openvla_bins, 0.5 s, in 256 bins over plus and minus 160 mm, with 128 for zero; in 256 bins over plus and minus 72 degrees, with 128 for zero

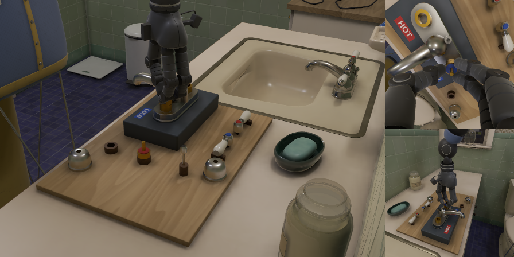R -59 -81 960, -3 85 52, 52 46 -72, 12, tips 0 -18 176, 15 17 177, -15 17 178. Camera 543, 3 -86 -52

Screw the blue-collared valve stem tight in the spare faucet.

129 132 130 126 186 164 0 128 130 128 128 127 128 128 127 128
